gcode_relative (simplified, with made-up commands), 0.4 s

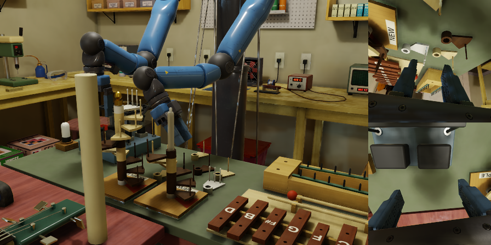R 610 -188 185, 0 0 -100, 0 100 0, 94. L 573 126 126, -2 60 -80, -100 -4 0, 43. Camera 1472 629 461, -84 -47 -26, -49 87 0

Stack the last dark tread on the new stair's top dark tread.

T2 G91 G1 X-25.5 Y3.8 Z-40.2 A-0.1 B0.1 C12.3 S42.8
